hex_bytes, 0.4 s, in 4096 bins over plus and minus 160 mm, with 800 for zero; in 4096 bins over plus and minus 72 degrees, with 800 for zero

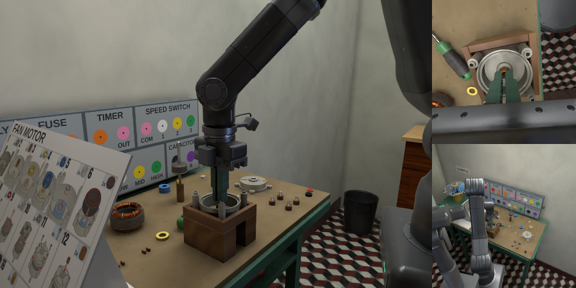R 6 259 591, 0 100 1, 68 1 -74, 5. Base. Camera 381, 0 24 97, 100 1 0

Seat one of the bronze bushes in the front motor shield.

7FD80889A800800800EEE800800800
